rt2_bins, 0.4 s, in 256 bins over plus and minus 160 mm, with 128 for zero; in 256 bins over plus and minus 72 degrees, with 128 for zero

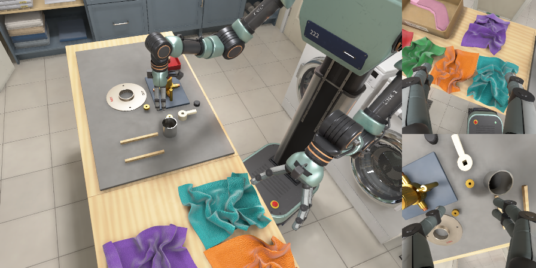R 567 -354 135, -1 0 -100, 59 81 0, 85, tips 0 -52 146, 12 51 146, -12 50 147. L 603 239 269, 58 0 -82, 0 -100 0, 126, tips 0 75 145, 12 -74 147, -12 -74 147. Base. Camera 994 346 933, -43 -46 -78, -78 62 7

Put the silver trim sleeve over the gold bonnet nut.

0 140 177 110 128 128 115 82 128 128 128 128 128 128 128 128 128 128 128 128 128 128 128 0 128 128 128 128 128 128 128 128 128 128 128 128
